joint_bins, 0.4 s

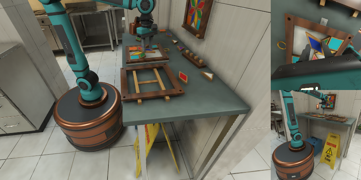R joints 20 -10 113 0 76 -138, 523 -165 926, 0 -1 -100, -88 -47 0, 39. Camera 396 -921 1232, 4 78 -63, 99 -10 -6

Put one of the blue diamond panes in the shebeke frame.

107 110 146 129 127 112 68
